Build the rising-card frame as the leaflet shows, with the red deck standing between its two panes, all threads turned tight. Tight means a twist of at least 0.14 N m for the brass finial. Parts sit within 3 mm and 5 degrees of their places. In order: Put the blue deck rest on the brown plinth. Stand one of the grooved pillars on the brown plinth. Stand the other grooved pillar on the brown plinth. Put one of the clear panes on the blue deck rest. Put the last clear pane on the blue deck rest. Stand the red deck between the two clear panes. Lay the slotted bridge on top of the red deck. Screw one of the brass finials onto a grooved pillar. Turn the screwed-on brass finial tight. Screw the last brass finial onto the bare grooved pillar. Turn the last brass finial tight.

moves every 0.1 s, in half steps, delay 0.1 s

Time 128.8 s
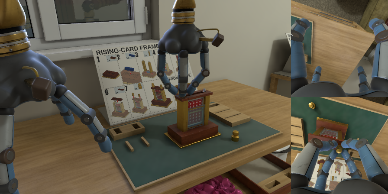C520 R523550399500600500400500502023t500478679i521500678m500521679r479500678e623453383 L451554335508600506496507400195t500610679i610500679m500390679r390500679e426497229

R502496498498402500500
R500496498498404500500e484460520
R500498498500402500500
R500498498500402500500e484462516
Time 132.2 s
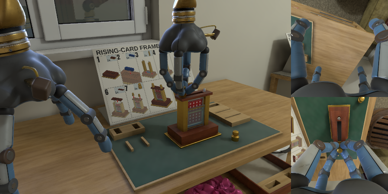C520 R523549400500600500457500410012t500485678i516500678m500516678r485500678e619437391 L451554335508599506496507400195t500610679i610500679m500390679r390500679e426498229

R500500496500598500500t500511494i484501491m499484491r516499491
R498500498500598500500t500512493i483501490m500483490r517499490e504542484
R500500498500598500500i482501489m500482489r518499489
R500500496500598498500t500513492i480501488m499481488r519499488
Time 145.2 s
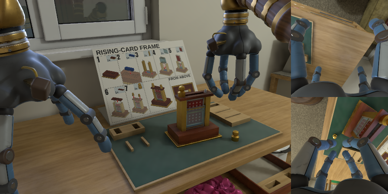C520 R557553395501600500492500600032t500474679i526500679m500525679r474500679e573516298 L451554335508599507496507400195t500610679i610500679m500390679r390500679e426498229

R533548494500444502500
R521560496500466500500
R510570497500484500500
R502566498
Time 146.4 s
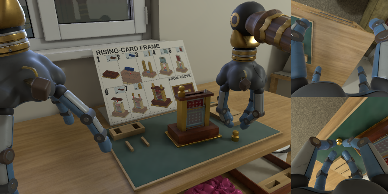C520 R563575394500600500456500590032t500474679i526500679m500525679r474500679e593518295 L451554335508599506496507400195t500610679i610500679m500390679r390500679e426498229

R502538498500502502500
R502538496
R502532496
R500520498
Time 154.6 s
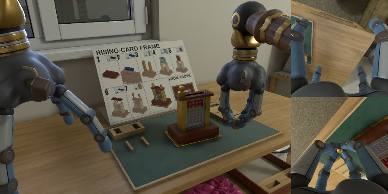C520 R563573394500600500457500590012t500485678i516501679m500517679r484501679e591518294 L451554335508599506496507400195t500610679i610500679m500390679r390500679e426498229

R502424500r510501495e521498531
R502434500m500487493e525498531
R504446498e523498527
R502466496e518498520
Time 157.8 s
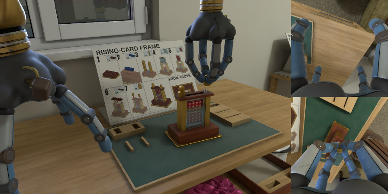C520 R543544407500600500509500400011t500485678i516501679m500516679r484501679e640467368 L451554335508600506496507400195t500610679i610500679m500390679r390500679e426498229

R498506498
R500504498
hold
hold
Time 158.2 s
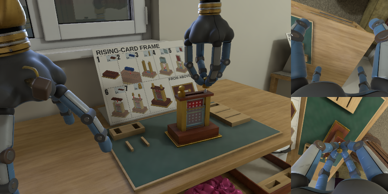C520 R542545407501600500514500401011t500485678i516501679m500516679r484501679e639467369 L451554335508600506496507400195t500610679i610500679m500390679r390500679e426498229

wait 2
R500500498
R502504498
R502508498
R500510498
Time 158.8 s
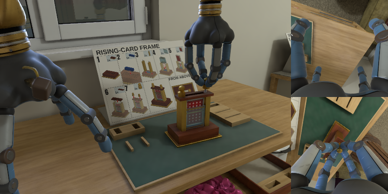C520 R543546407501600500514500401011t500485678i516501679m500516679r484501679e639467369 L451554335508600506496507400195t500610679i610500679m500390679r390500679e426498229

R498508498
R498508498
R500510498
Rt501509495i493500496m500486492r508501495
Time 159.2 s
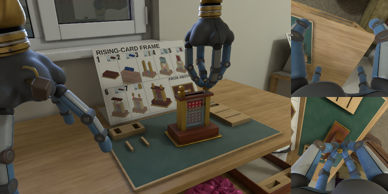C520 R543547407501600500514500401011t500486678i516501678m500516679r484501679e639467368 L451554335508600506496507400195t500610679i610500679m500390679r390500679e426498229

hold
hold
R498506496500498500500t501509495i491500495
R498504496
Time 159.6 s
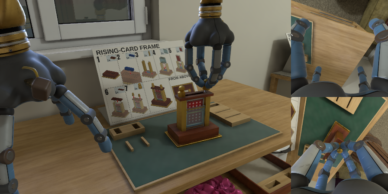C520 R543547407500600500514500401011t500486678i516501678m501516679r484501678e639467368 L451554335508600506496507400195t500610679i610500679m500390679r390500679e426498229

R500498498
R500492498
R500490496
R500490496
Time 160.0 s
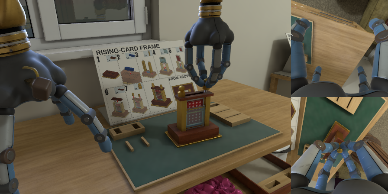C520 R543546407500600500515500401011t500486678i516501678m501516679r484501678e639467368 L451555335508600506496507400195t500610679i610500679m500390679r390500679e426498229

hold
hold
hold
R498498498
R496498500
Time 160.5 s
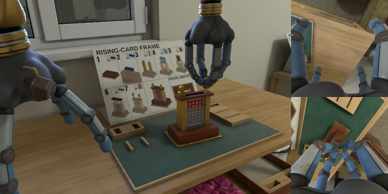C520 R543546407500600500515500401011t500486678i516501678m501516679r484501678e640467369 L451554335508600506496507400195t500610679i610500679m500390679r390500679e426498229

hold
R498498498500500502500
hold
hold
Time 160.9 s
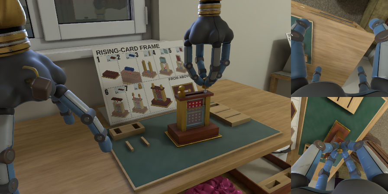C520 R542546407500600500515500401011t500486678i516501678m501516679r484501678e639467369 L451554335508600506496507400195t500610679i610500679m500390679r390500679e426498229

R500500498
R500502498
R500506498
R500510498
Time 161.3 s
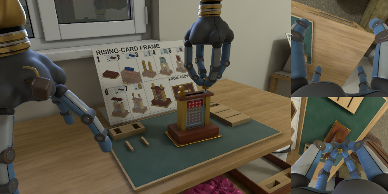C520 R542546407500600500515500401011t500486678i516501678m501516679r484501678e639467368 L451554335508600506496507400195t500610679i610500679m500390679r390500679e426498229

R500508496
R500504496
hold
hold
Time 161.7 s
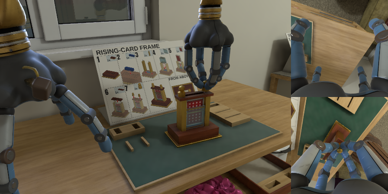C520 R542548407500600500515500401011t500486678i516501678m501516679r484501678e639468368 L451554335508600506496507400195t500610679i610500679m500390679r390500679e426498229

R498498498
hold
Rt501509495i491501496r508500497
R500498498
R500498498500524500500t501510494i490501495m500485491r509500495
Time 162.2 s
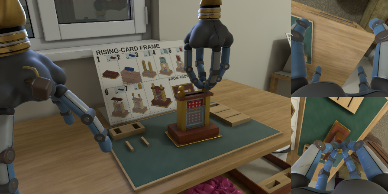C520 R542548407500600500515500401011t500485678i516501678m501516679r484501679e639468368 L451554335508600506496507400195t500610679i610500679m500390679r390500679e426498229

R500498498500566500500t501510494m500484491
R500498498502596500500t501510494
R500498496502606500500t501510494
R500498496500608500500t501510494e474552463
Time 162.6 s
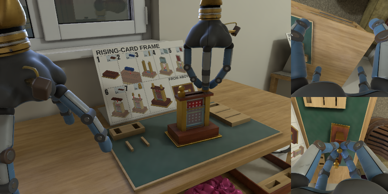C520 R542548407499600500462500407011t500485678i516501679m501516679r484501679e638475363 L451554335508600506496507400195t500610679i610500679m500390679r390500679e426498229

R500498498500608498500
R500498498500608498500
R500498496500608500500
R500498496500608498500
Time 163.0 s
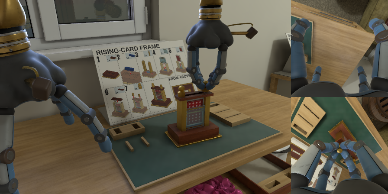C520 R543548407499600499406499466011t500485678i516501679m501516679r484501679e632487353 L451554335508600506496507400195t500610679i610500679m500390679r390500679e426497229

R498498496500608498500
R498498496502608498500e452544462
R498498496502608498500
R498498498500608498500
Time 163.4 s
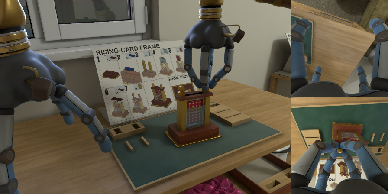C520 R543549407499600500411500546011t500485678i516501679m501516679r484501678e623499343 L451554335508600506496507400195t500610679i610500679m500390679r390500679e426498229

R498498498500606500500e449528468
R498498496500606500500
R498498496500608498500
R498498498500608498500e458516479
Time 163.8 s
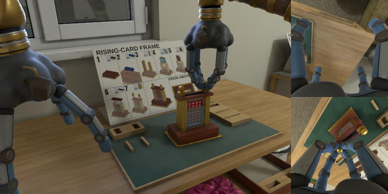C520 R542549407499600500474500596011t500485678i516501679m501516679r484501678e612506334 L451554335508600506496507400195t500610679i610500679m500390679r390500679e426498229

R498498498500604500500
R498498498500602500500
R498498498500602500500e471508489
R498498498502604500500
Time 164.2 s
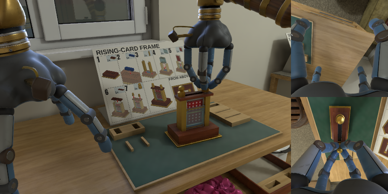C520 R542549407500600499551501586011t500485678i516501679m501516679r484501678e603510328 L451554335508600506496507400195t500610679i610500679m500390679r390500679e426498229

R498498500502604500500
R498498500500602500500e480502498
R500498500500600500500t501510494m498485492r509499496
R500498500500594500500
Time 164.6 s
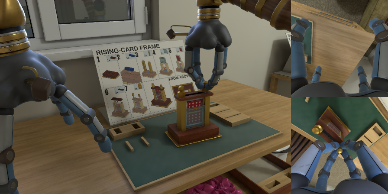C520 R542549407500600500597500524011t500485678i516501679m501516679r484501678e598511325 L451554335508600506496507400195t500610679i610500679m500390679r390500679e426498229

R500498498500560502500
hold
R500498498502502500500
hold
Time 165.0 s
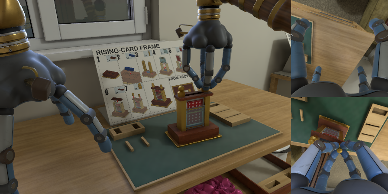C520 R542549407500600500599500488011t500485678i516501678m500516679r484501679e595512324 L451554335508600506496507400195t500610679i610500679m500390679r390500679e426498229

hold
R500498498500498502500t501509495i492501496m499488493r507500496
R500498498500488502500t500503499i497500499m500495498r503500499
R502498498500454500500t500499500i501500500m500501500r499500500
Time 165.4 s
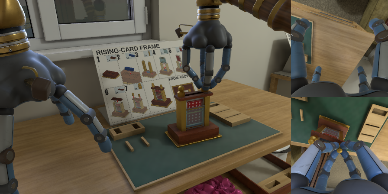C520 R542549407500600500599500489012t500485678i516501679m500516679r484500679e595512324 L451554335508599506496507400195t500610679i610500679m500390679r390500679e426498229

R502498498500418500500t500499500i501500500m500501500r499500500e518494516
R500498498500404500500t500498500i502500500m500502500r498500500
R502500498500402500500i502500500m501502500r498501500
R500500498500400500500t500497499i504499499m501503499r496501499e526490519
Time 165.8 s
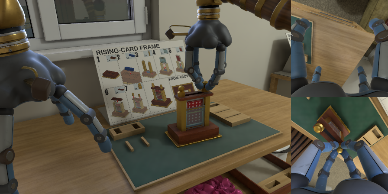C520 R542549407500600500588500548016t500483679i518501679m499519679r482500679e598511325 L451554335508599506496507400195t500610679i610500679m500390679r390500679e426498229

R500498498500396502500m501503499
R502498500500396502500i502500500r498500500
R502498500500396500500t500499500e531486528
R502498498500396500500t500499501i501500501
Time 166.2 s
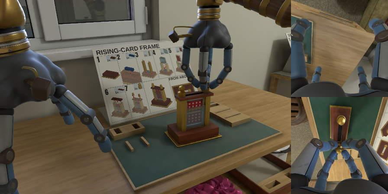C520 R542549407500600500528500596022t500480678i521501678m501521678r478501679e604510328 L451554335508599506496507400195t500610679i610500679m500390679r390500679e426498229

R502498498500398500500t500499501e538480535
R500498496498398500500
R502498498498396500500t500499500
R502498498500396500500e546468541
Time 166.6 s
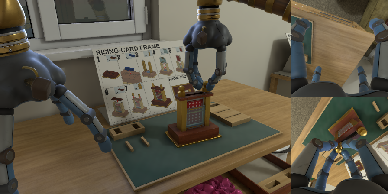C520 R542549407500600500451500587023t500479679i522501679m501522678r478501679e612506335 L451554335508599506496507400195t500610679i610500679m500390679r390500679e426498229

R502498498500398500500
R502498498498398500500
R500498498498396502500e543454549
R500498498500396502500
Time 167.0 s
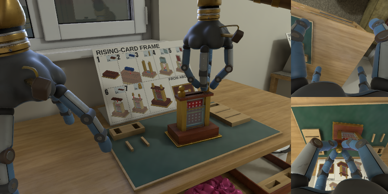C520 R542549407501600500403501526024t500478679i522501679m501522678r478501679e622499343 L451554335508599506496507400195t500610679i610500679m500390679r390500679e426498229

R502498498500396502500
R502498498500398500500
R500496498500398500500
R500496498498396500500
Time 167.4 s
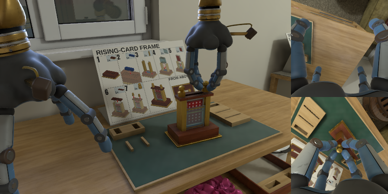C520 R542549407501600501414501449024t500478679i522501679m501522678r478501679e631488353 L451554335508600506496507400195t500610679i610500679m500390679r390500679e426498229

R500498498498396500500
R500498498500398502500
R502496496500398502500
R502496496500396500500
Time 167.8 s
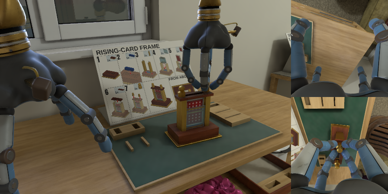C520 R542549407500600500476501403024t500478679i522501679m501522678r478501679e637476363 L451554335508600506496507400195t500610679i610500679m500390679r390500679e426498229

R500498498500398500500
R500498498498432502500
R500496498498476502500
hold
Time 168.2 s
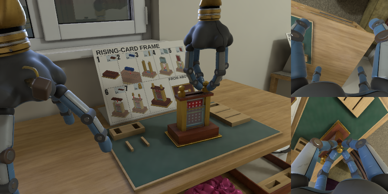C520 R542549407500600500536500407024t500478679i522501679m501522678r478501679e639465370 L451554335508600506496507400195t500610679i610500679m500390679r390500679e426498229

R500498498500500500500
hold
Rt500502500i498499500m499499501r502499500
Rt500505500i495499500m499496501r505499500
Rt500505500i495500500m500495500r505500500
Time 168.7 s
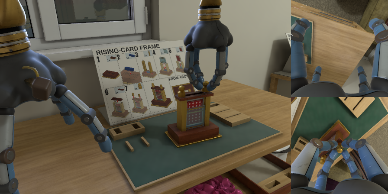C520 R542549407500600500536500407023t500479679i521500679m500522679r479500679e639465370 L451554335508600506496507400195t500610679i610500679m500390679r390500679e426498229

Rt500505500i494500500m500494500r505500500
Rt500500499i499500500m500494500r506500500
Rt500502499i496500498m500496498r504500498
Rt500506497i490500495m500492495r508500495
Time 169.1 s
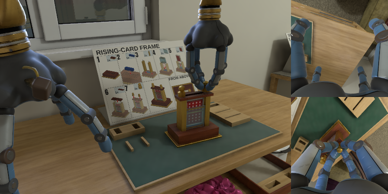C520 R542548407500600500536500407015t500482679i518500680m500517680r484500680e639465370 L451554335508600506496507400195t500610679i610500679m500390679r390500679e426498229

Ri490500495
R500500498500504500500i491500495m500494496
R500498496500536500500t500505497i490500494m500492495r508500495
R500498496500576500500t500506497i489500494m500491495r509500495
R498498498502598500500t500507496m500490494r510500494
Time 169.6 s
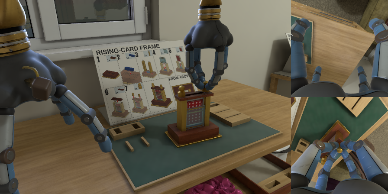C520 R542549407500600500525499403013t500484679i517500679m500516679r484500679e639466369 L451554335508600506496507400195t500610679i610500679m500390679r390500679e426498229

R498498498502604500500i487500493m500489494r511499494
R498498498500604500500t500508495i486500492m500488493r512499493
R498498498500604500500e474550465
R500498498500604498500t500508496
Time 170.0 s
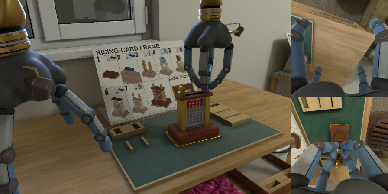C520 R542549407500600500451500413012t500484678i516500679m500516678r485500678e636479360 L451554335508600506496507400195t500610679i610500679m500390679r390500679e426498229

R500498498500602498500
R498498498500602500500
R498498498502604500500
R498498498502604498500
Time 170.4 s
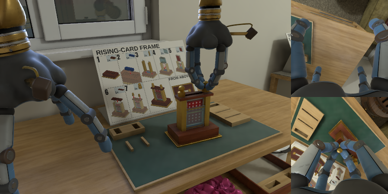C520 R542549407500600499403499474012t500484678i516500679m500516678r485500678e630490351 L451554335508600506496507400195t500610679i610500679m500390679r390500679e426497229

R498498498500604498500e456542465
R500498498500602500500
R500498498502602500500
R498498498502604498500
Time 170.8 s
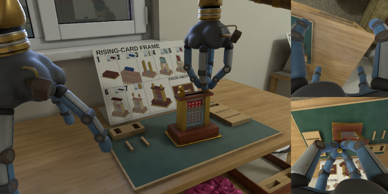C520 R542549407500600499414500551012t500484678i516500679m500516678r485500678e621500341 L451554335508600506496507400195t500610679i610500679m500390679r390500679e426498229

R498498498500604498500e455524473
R498498498500602500500
R500498498502602500500
R500498496502604498500e464514478
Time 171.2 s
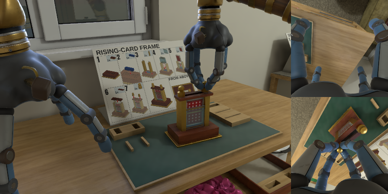C520 R542549407500600499476501597012t500484678i516500679m500516678r485500678e610507333 L451554335508600506496507400195t500610679i610500679m500390679r390500679e426498229

R500498498500604498500
R500498498500602500500
R500498498502602500500
R500498498502604500500e477506489
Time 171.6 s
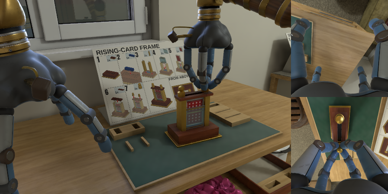C520 R542549407500600499552501585012t500484678i516500679m500516678r485500678e603510328 L451554335508600506496507400195t500610679i610500679m500390679r390500679e426498229

R500498498500604500500
R500498498500602500500
R500498498500598500500
R500498498502598498500e486502496
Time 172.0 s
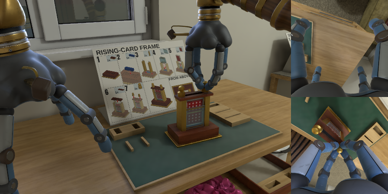C520 R542549407500600499597501523012t500484678i516500679m500516678r485500678e597512325 L451554335508600506496507400195t500610679i610500679m500390679r390500679e426498229

R500498498500598498500m499489494r511498494
R502498498500572500500
R502498498502532500500
hold
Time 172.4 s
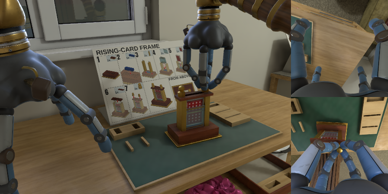C520 R542549407500600499590500457012t500484678i516500679m500516678r485500678e594512323 L451554335508600506496507400195t500610679i610500679m500390679r390500679e426498229

Rt500507496i489500494m500491495r509498495
Rt500505497i491500495m500493496r507498496
R500496498500498500500t500502499i496500498m500497499r503499499
R500498498500494500500t500501500i499500500m500499500r501500500
